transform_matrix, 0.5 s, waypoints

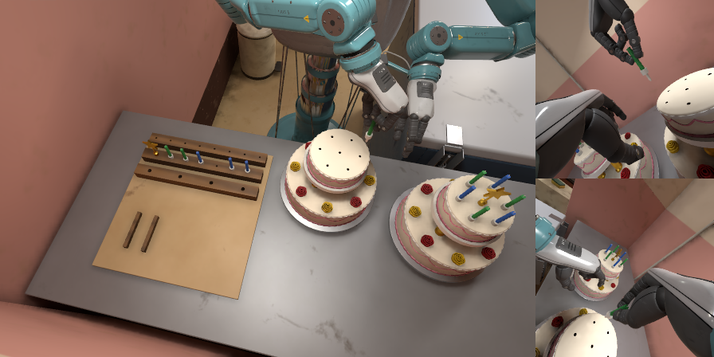R 534 121 332, 1 2 -100, 53 85 2, 0, tips 15 36 125, 16 55 126, 6 44 66. L 493 209 234, 47 -2 -88, -88 -14 -46, 38, tips 15 -11 124, 15 -83 126, 6 -44 74. Base. Camera 948 3 842, -44 -10 -89, -22 98 0
right matrix: -0.848 0.530 0.013 0.534 0.530 0.848 0.021 0.121 0.000 0.025 -1.000 0.332; gripper: 0.000; thumb: 0.015 0.036 0.125; index: 0.016 0.055 0.126; middle: 0.006 0.044 0.066
left matrix: 0.108 -0.877 0.469 0.493 -0.990 -0.135 -0.025 0.209 0.085 -0.462 -0.883 0.234; gripper: 0.038; thumb: 0.015 -0.011 0.124; index: 0.015 -0.083 0.126; middle: 0.006 -0.044 0.074
base: 0.000 0.000 0.000

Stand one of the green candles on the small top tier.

right matrix: -0.847 0.531 0.014 0.534 0.531 0.847 0.025 0.123 0.002 0.029 -1.000 0.288; gripper: 0.001; thumb: 0.015 0.043 0.122; index: 0.017 0.049 0.124
left matrix: 0.108 -0.876 0.469 0.494 -0.991 -0.135 -0.025 0.209 0.085 -0.462 -0.883 0.234; thumb: 0.015 -0.010 0.124
